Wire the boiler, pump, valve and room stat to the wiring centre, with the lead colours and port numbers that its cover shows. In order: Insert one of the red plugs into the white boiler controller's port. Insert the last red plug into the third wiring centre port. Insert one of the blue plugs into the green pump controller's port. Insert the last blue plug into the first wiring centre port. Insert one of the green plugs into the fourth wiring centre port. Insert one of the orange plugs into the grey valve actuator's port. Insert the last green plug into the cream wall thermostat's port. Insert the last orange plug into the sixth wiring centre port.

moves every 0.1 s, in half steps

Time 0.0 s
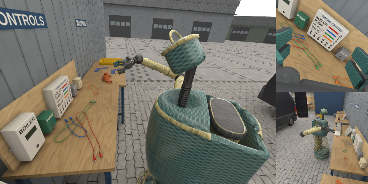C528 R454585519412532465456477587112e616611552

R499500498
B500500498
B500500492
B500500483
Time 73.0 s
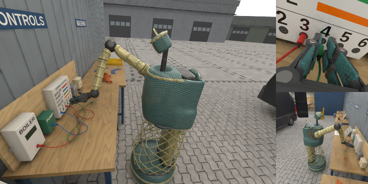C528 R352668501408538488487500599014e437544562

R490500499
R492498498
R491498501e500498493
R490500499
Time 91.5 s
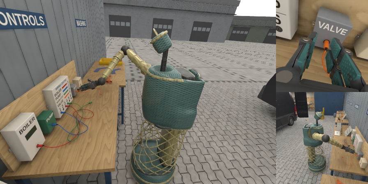C528 R356659556408538491491500600030e465565638

R551486457499522498500
R535494465501532497500
R524500469501538495500
R520500471500540496500e444472415
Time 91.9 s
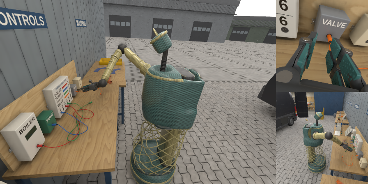C528 R363658549409540513514500599030e457559627

R519502474500540496500
R518500475499538494500
R515500475499538494500
R513502476500540496500
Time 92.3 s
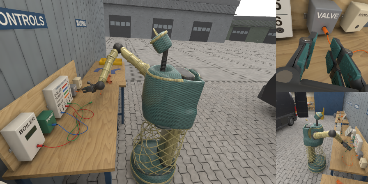C528 R367658544418544537542500591030e447556611

R511502475500540496500
R512502477498538497500
R513502478499538498500
R512504481499540498500
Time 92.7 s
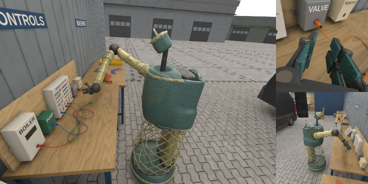C528 R369659540433546559566500575030e439558597

R511504479500538500500
R513502478500538500500
R513502478500538500500e474508434
R512504481503538501500e480486414
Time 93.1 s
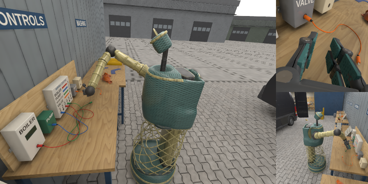C528 R372660536453546575585500553030e432561585

R512504481503538501500e488472400
R513504478503538501500e493470396
R514504480503538501500e496474397
R512506481504538502500e499480398
